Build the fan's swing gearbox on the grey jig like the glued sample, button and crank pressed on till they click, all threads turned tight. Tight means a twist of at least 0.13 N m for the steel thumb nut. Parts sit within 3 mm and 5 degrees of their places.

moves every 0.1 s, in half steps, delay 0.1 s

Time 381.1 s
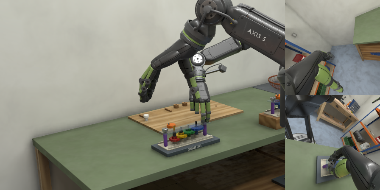C516 R552647680501600500488500401012t512532624i525559626m506560625r490540562l479540556e618576727 L511576511501600500594499466096t515512623i521394624m504394625r487393622l472396602e592562470

R500498500500556500500t506519494i497488496m500491496r500500497l500500498
R502498499499550503500t507521493m500490496l500500498
R501498497499540503500t507522492i496487495m499489495r500501497l500501498
R501498497500522500500t508523492l500501498
R500498500500508500500m499490496
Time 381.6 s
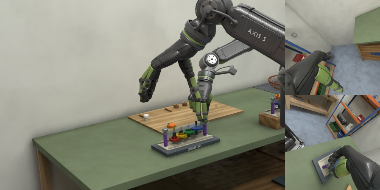C516 R552647680501600500451500413011t512531624i524558625m505558625r490541558l479541552e627576729 L511575511501600500594499466096t515512623i521394624m504394625r487393622l472396602e592562470

hold
Rm500491496r500501499l500501499
R500498500t507519494i498490496m500493497
Rt502508498i499496499m500497499
Rt500499500i500501500m500501500r500499501l500499501
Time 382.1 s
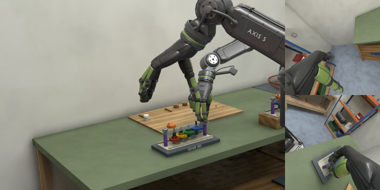C516 R552647680500600500450500413013t512531624i524558626m506559625r490542557l478542551e627576729 L511576511501600500594499466096t515512623i521394624m504394625r487393622l472396602e592562470

Rt500497500i500503500m500503500
Rt500496500i500505500m500505500
Rt502492500i500512500m500511500r500500502l500500502
Rm500509500r500501505
Rt502497500i500506500l501499505
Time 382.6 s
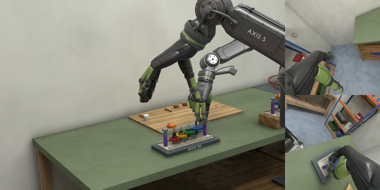C516 R551646679500600500450500413030t513523625i524569626m506568625r490541559l478541553e627576729 L510576511501600500594499466096t515512623i521394624m504394625r487393622l472396602e592562470

Rm501501500r500500503l501499503
Rt501502500m501500500r499500502l500500503
Rr499500502l500500502
Rr500500502
R501498502500498500500r500500502
R501498502500478500500l500500501e479494496
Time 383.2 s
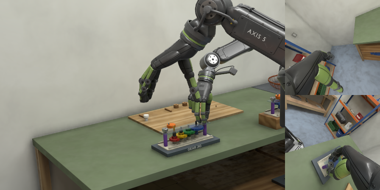C516 R552646680501600500451500413031t515524624i524570626m507570625r490541565l478540558e627576729 L511576511501600500594499466096t515512623i521394624m504394625r487393622l472396602e592562470

R501500502500454500500r500499501
R501498502500442500500r500499501
R501500502500438500500l501499501
R500500500500438500500
R500498500500440500500
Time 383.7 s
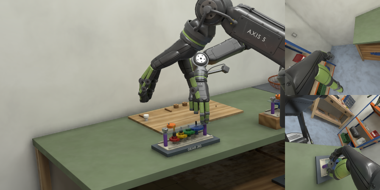C516 R551647680500600500500500400031t515524624i524570626m507570625r490540566l479539560e615577727 L510576511501600500594499466096t515512623i521394624m504394625r487393622l472396602e592562470

R502498499500440500500e449498484
R503498501500442500500
R503500501502448499500
R503500498502460499500
R503498498500476500500
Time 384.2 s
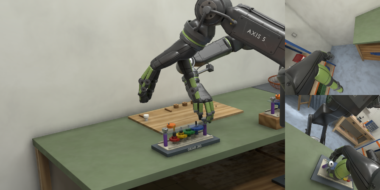C516 R552647679501600500549499413031t515524624i524570626m507570625r490540566l479539560e603578722 L510576511501600500594499466096t515512623i521394624m504394625r487393622l472396602e592561470

hold
hold
R504498502t500505500i500494500m500495500
R503498505501502502500
Rt500505500i500493500m500495500
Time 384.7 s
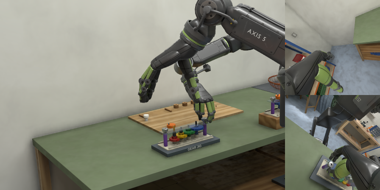C516 R552647680500600500550500414024t515527625i524566626m507566625r490540566l479539560e603578722 L510576511501600500594499466096t515512623i521394624m504394625r487393622l472396602e592561470

R503498501500504500500t500505500i500493500m500495500
R503498501500506500500t500504500i500493500m500495500
R503498501500506500500t501500500i500493500m500495500
R503498501500510500500t500499500i499498499m500495500e507496503
R503500501500518500500t501507498i499495498m500498499e512492504
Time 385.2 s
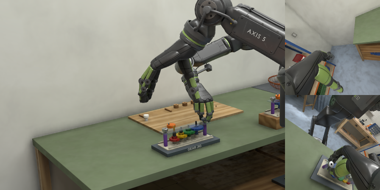C516 R552646680501600500545500411016t515528625i524559626m507560626r490540566l479539560e604578723 L510576510501600500594499466096t515512623i521394624m504394625r487393622l472396602e592561470

R502500503500528500500t501517495i498493497m499496497r500501498l500500498
R502498503498536501500t503525492i498488496m499492496r500500497
R501498502498544501500t504524491i497488495m499491495l501500497
R500498500500554500500t505523492i497487495m500490495r500500497
R500498500500558500500r500500497l501501497
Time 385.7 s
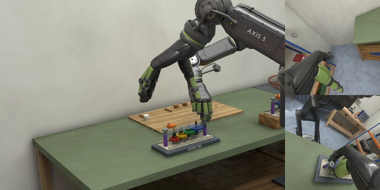C516 R552647680501600500510500401011t511533624i524558625m506560625r490540563l479539557e612577726 L511576511501600500594499466096t515512623i521394624m504394625r487393622l472396602e592561470

R500498500501560502500t508522493e552492513
R498498501501560502500t510522492m499489495r500500497l500500498
R498496501499558503500t511522492l500500498
R497496499498550501500
R497496499498540501500t513522492r500501497l500501498
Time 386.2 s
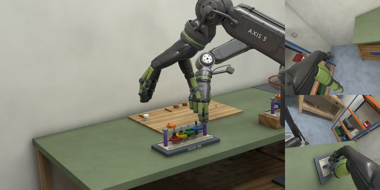C516 R552647680501600500460500409011t509533624i524558625m506560625r490540559l479540553e625576728 L511576511501600500594499466096t515512623i521394624m504394625r487393622l472396602e592561470

R499496498500524500500
hold
Rt514523491i497487495m500492496r500501499l500501499
hold
Rt511518495i497490497m500495498
Rt504506499i499497499m500498499
Rt500499500i500501500m500501500r500499500l500499501
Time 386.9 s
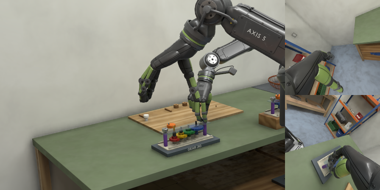C516 R551646680501600500450500413011t510532624i525558626m506558624r490541557l478541551e627576729 L510576511501600500594499466096t515512623i521394624m504394625r487393622l472396602e592561470

Rt500497500i500503500m500503500
Rt500496500i500505500m500505500
Rt504492500i499512499m500511500r500500503l501499503
R503500501t506492500i499510500m500509501r500499504l501499504
Rt506495500i499506500r499502505l500499503
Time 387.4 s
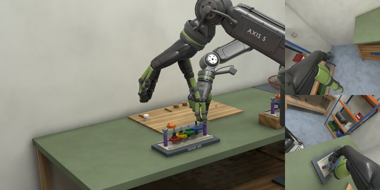C516 R552646679501600500450500413029t512524624i524568625m506568624r491540559l479540554e627576729 L511576511501600500594499466096t515512623i521394624m504394625r487393622l472396602e592561470

Rt503500500r500500505
Rr500500504l500500502
Rr500499503
Rr500500502
Rl500500502
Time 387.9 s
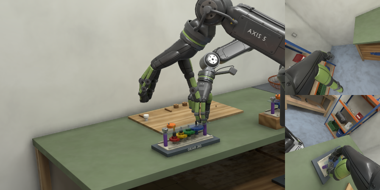C516 R552646679501600500450500413031t515524624i524570626m506570625r490540565l478539558e626576729 L511576511501600500594499466096t515512623i521394624m504394625r487393622l472396602e592561470

hold
R501498502500496500500
R501498502500474500500l501500501e479496496
R502500503500452500500
R501498502500442500500
R500498500500440500500
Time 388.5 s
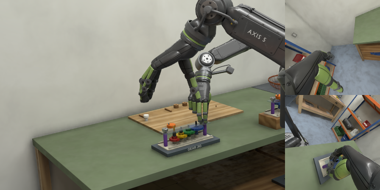C516 R552646680501600500483500401031t515524624i524570626m506570625r490540566l479539559e620576728 L511576511501600500594499466096t515512623i521394624m504394625r487393622l472396602e592562470

R500500500500440500500
R501498502500440500500e444498485
R503498501500440500500
R502498499501440502500
R503500498500448500500
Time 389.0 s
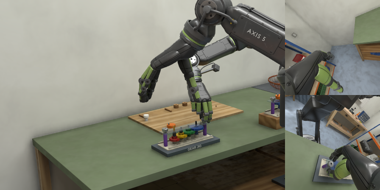C516 R551646680500600500538500408031t515524624i524570626m506570625r490540566l479539559e607577724 L510576511501600500594499466096t515512623i521394624m504394625r487393622l472396602e592561470

R502498499500462500500
R503498501500480500500
R503498501500492500500
hold
hold
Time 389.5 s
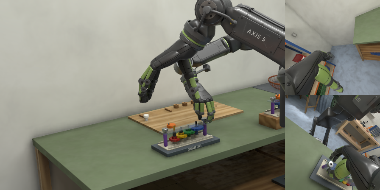C516 R552646680501600499551499414031t515524624i524570626m506570625r490540566l479539559e602578722 L510576511501600500594499466096t515512623i521394624m504394625r487393622l472396602e592561470

R504500502t500504500i500495500m500496500
R504500502501502502500
Rt500504500i500494500m500496500
R504498502500502500500t500504500m500496500
R504498502500504500500i500499499m500496500
R504498502500508500500t500499500m500496500e503492501
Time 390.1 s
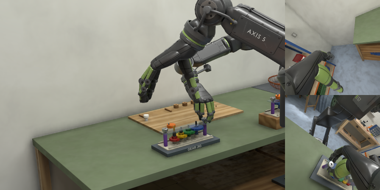C516 R552647680500600500549500413021t515528624i524564626m506565625r490540566l479539559e603578722 L510576510501600500594499466096t515512623i521394624m504394625r487393622l472396602e592561470

R503498501500512500500m500495500
R503498501500518500500m500495500
R503498501500526500500i500501500m500495500
R501500502500536500500t501503499m500499499
R502498503498546501500t501511498i499497500m500496498r500500498l500500499
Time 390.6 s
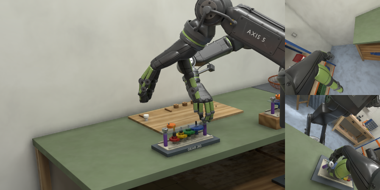C516 R552647680501600500529500404020t515527624i524565625m506560626r490540566l479539559e607577724 L510576510501600500594499466096t515512623i521394624m504394625r487393622l472396602e592562470

R502498503498554501500t502519495i499492498m499492496r500500497l500500497
R502498503500558500500t502522493i499489497m499489495e548492513
R503498501500558500500i499492497m499489494r500500497
R503498498501558502500t504520493i498491497m500487494r500500497l501501498
R503498498501558502500t505517495i498492498m500488495l501501498
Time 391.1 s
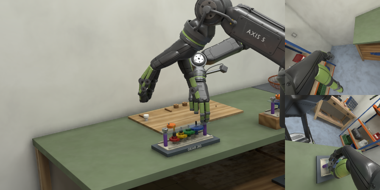C516 R552647680501600500483500402012t512533623i524561624m506559625r490540562l479539556e620576728 L510576511501600500594499466096t515512623i521394624m504394625r487393622l472396602e592562470

R502498499498550501500t507520493m500487494r500500497l501501498
R502498499498538501500t509521493l500500498
R502498499500522500500t511521493r500500497l500500498
Rl500500498
Rt513521492r499501498l500501498
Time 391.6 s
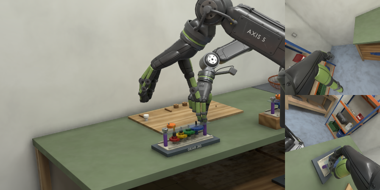C516 R551647680501600500451500413011t509532623i523559624m508559625r491540558l479540553e627576729 L510576511501600500594499466096t515512623i521394624m504394625r487393622l472396602e592562470

hold
Rt510517495i499496498m498490495r500501499
Rt503506499i500498500m499496499r501500500
Rt499499500i500501500m500501500r501499501l500499501
Rt500497500i500503500m501504500r500499501
Rt500495500i500505500m501506500
Rt504492501i500510501m500511500r499500503l500500502
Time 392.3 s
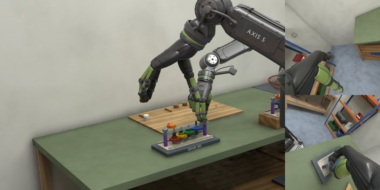C516 R551647680501600500450500413016t508530623i523562624m507561625r491540558l478540552e627576729 L510576511501600500594499466096t515512623i521394624m504394625r487393622l472396602e592562470

Rt507492501i500506501m499509500r500499504
Rt506496501i500504501m499505500l501499505
Rr500501504l500500503
Rt501501500r500501504l500500503
Rl500500502
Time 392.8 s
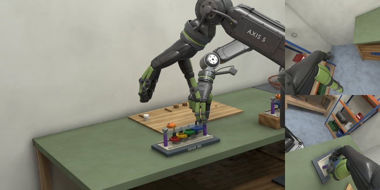C516 R552647680501600500450500413032t515523624i523569626m507571625r491540563l479540557e627576729 L511576511501600500594499466096t515512623i521394624m504394625r487393622l472396602e592562470

Rl501499503
Rr500500501l500500501
Rl500500501
R501498502500496500500
R501498502500476500500e483496499
R501500502500452500500
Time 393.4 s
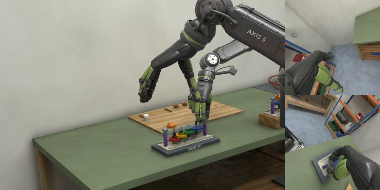C516 R552646680501600500453501412031t515523624i523569626m507570625r491540566l479539559e625576728 L511576511501600500594499466096t515512623i521394624m504394625r487393622l472396602e592562470

R499500503500442500500
R501500502500440500500
R500498500500440500500i500501500e445500486
R502498499500440500500
R503498501500440500500
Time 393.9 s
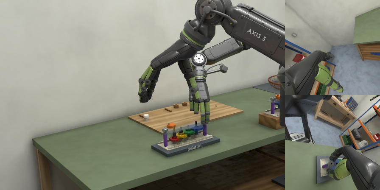C516 R551647680501600500505500400031t515523624i523570626m507570625r491540566l479539559e612577726 L510576511501600500594499466096t515512623i521394624m504394625r487393622l472396602e592562470

R503498501500440500500
R502498499500448500500
R503500498500460500500e468494486
R502500499500478500500
R503498501
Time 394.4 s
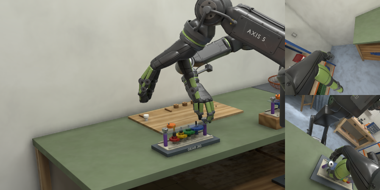C516 R552647680500600499549499413032t515523624i523570626m507570625r491540566l479539559e602577722 L510576511501600500594499466096t515512623i521394624m504394625r487393622l472396602e592561470

hold
hold
R504498502t500505500i500494500m499495500
R505498504501502502500
Ri500494500m500495500
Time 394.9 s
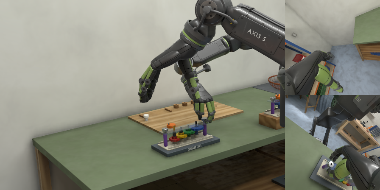C516 R552647680500600499550499414027t515525624i524568626m506568625r491540566l479539559e603577722 L510576511501600500594499466096t515512623i521394624m504394625r487393622l472396602e592561470

R503498501500502500500t500504500i500494500m500495500
R503498501500504500500t500504500i500494500m500495500
R503500501500508500500t500504500i500494500m500495500
R503498501500512500500t500499500i500494500m500495500
R503498501500518500500i500499499m500495500
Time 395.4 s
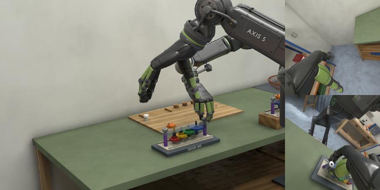C516 R552646680500600500546500411016t515529625i524560626m506561625r491540566l479539559e604577723 L510576511501600500594499466096t515512623i521394624m504394625r487393622l472396602e592561470

R503500501500526500500t501507498i499496498m500498499
R501500502500534500500t502517495i499493497m500495497r499500498l500500498
R500500504500546500500t503526492i498489496m499491495r500500497l501500497
R499498503500554500500t503525491i498488496m499489494e543494514
R501498502498558501500t504523492m499488494r500500497l501501497
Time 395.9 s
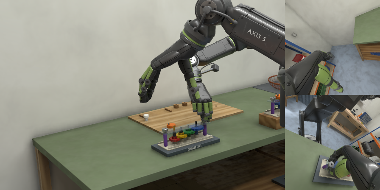C516 R552647680501600500515500401012t513532624i524558625m506560625r490540563l479539557e612577726 L510576511501600500594499466096t515512623i521394624m504394625r487393622l472396602e592561470

R500498500499558503500r500500497
R500498500501560502500t507522492l500500498
R498498501500558500500t510522492r500500497l500500498e547490509
R497496499498550501500
R496496500499540503500t514522492m500487494r500501497l500501498
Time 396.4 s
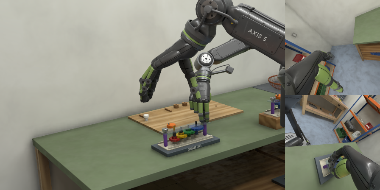C516 R552647680501600500463500407010t508533623i525555625m506561625r491540560l479540554e625576728 L511575511501600500594499466096t515512623i521394624m504394625r487393622l472396602e592561470

R496496500501524502500
R496496500
Rt516523492r499501499l500501498
hold
R496496500500502500500t517525490i496490495m498486493r499501499
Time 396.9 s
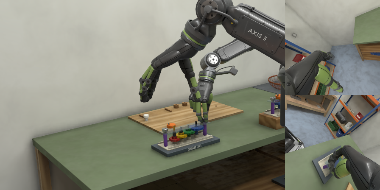C516 R552647680501600500450500413010t509533623i525555625m507561625r490541557l478541552e627576729 L511575511501600500594499466096t515512623i521394624m504394625r487393622l472396602e592561470

R496498500500516500500t517527489i496489495m498485493r500501499
R498498501501530502500i496488495
R498498501501536502500r500501499
R498498501500536500500
R498496501500524500500
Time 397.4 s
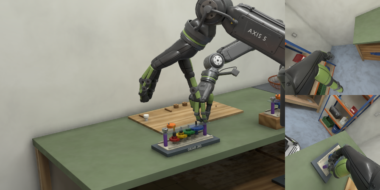C516 R552647680501600500433500426011t514532624i524557625m506560625r490543556l478542551e631575729 L511575511501600500594499466096t515512623i521394624m504394625r487393622l472396602e592561470

hold
hold
hold
R497498502502516499500e503488501
R497498502502532499500
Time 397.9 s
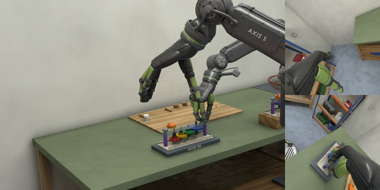C516 R552647679502600500426501433011t513532624i524556625m506560625r490543556l478542551e631574729 L511575511501600500594499466096t515512623i521394624m504394625r487393622l472396602e592561470

R497498502501538502500
R497498507501536502500t503525490i497487495m499483492
R499496510500524500500t492515493m500487494
R502498511
Rt492513494i499487494m500489494
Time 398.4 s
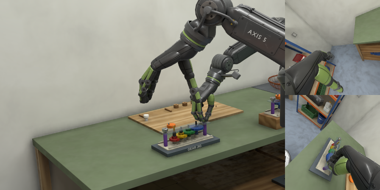C516 R551646678501600499412500452000t527547619i522554625m506556624r490543556l478542551e633574729 L510576510501600500594499466096t515512623i521394624m504394625r487393622l472396602e592561470

Ri499486494m499488494
Rt495511496i498487495
Rt493503499i498494497m499494497r500499502l500499501
Rt491487504i500505500m499504500r500498506l501498505
Rt489476505i501515500m500512500r500497507l501498508
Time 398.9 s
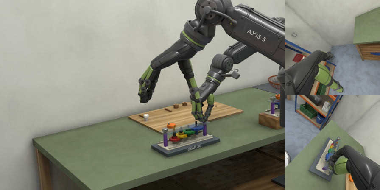C516 R551646678501600499412500453000t527549619i523554625m507557625r490542557l478541551e633574729 L510576510501600500594499466096t515512623i521394624m504394625r487393622l472396602e592561470

Rt488473506i501515501m500513501r500499507
Rt486470506m499511501
Rt484471504m499504500r500501503l500500502
R503508512502500499500t484476501r500500502
Rt497497500m500499500
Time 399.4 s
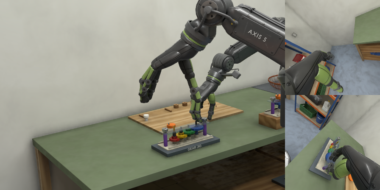C516 R552646680501600499412500453037t513518625i524569626m506570625r490541565l479539559e633574729 L511576511501600500594499466096t515512623i521394624m504394625r487393622l472396602e592561470

Rt503507500
Rt506511500
hold
hold
hold
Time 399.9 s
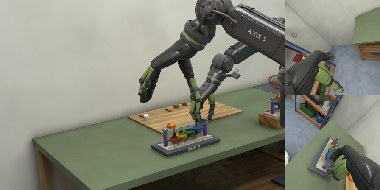C516 R552647680501600500412501453031t515523624i524569626m506570625r490540566l479539559e633574729 L511576510501600500594499466096t515512623i521394624m504394625r487393622l472396602e592561470

hold
R501498502t500498500i500503500m500503500
hold
hold
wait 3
R501486502
